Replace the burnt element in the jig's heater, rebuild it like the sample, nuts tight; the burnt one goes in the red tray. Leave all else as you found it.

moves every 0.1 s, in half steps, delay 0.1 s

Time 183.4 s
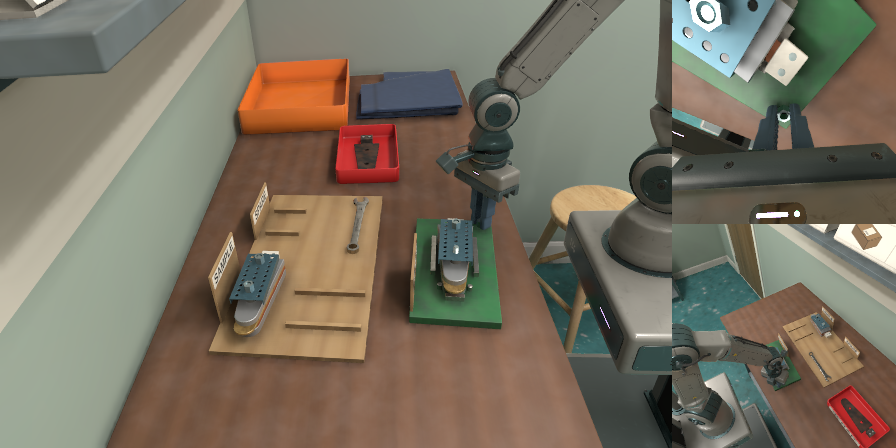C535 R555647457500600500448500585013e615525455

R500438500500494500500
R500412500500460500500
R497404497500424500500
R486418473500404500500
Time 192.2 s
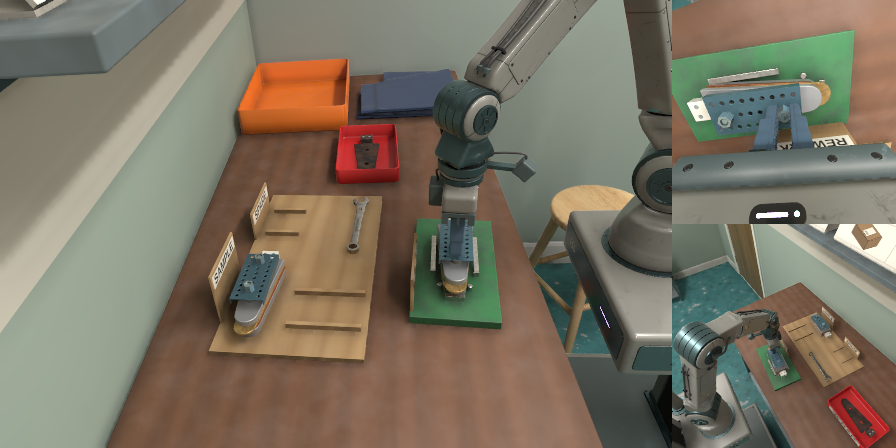C535 R537634423500600500468500405013e602528458

R501500502500614500500
R500500500500614500500
R500500500500614500500
R500500500500612500500
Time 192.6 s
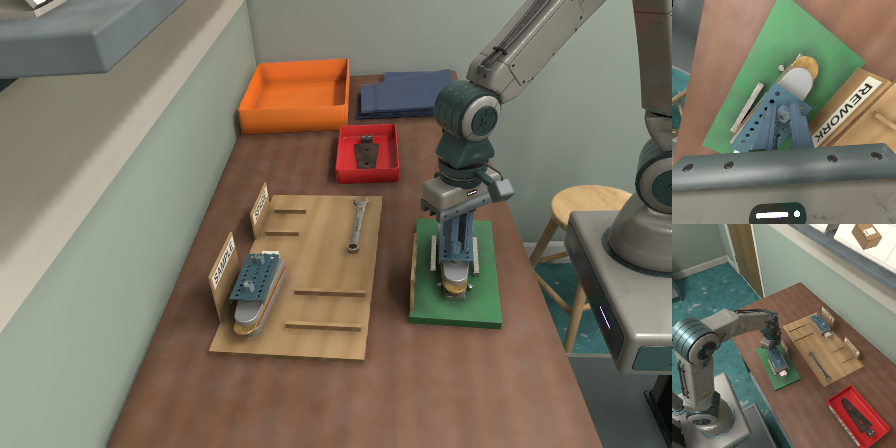C535 R537634423500600500408500460013e604527454

R500500500500614500500
R500500500500614500500
R498500501498614501500
R498500501498614501500
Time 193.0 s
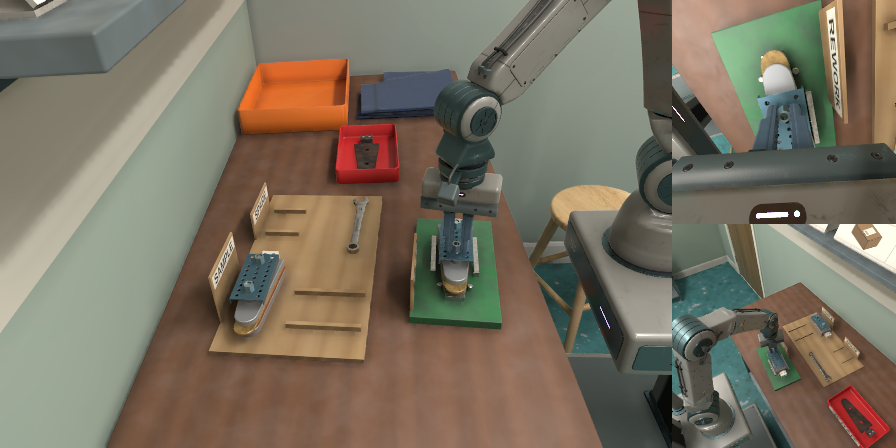C535 R537634423500600500409500541013e605527451

R498500501500612500500
R500500500500612500500
R501500502498614501500
R501500502498614501500
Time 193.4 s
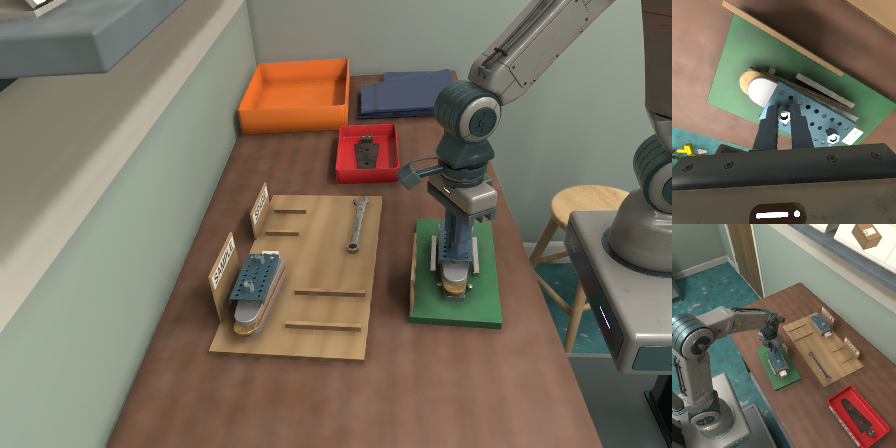C535 R537634423500600500469500595013e606526449

R501500502500614500500
R499500503500614500500
R499500503498614501500
R499500503498614501500
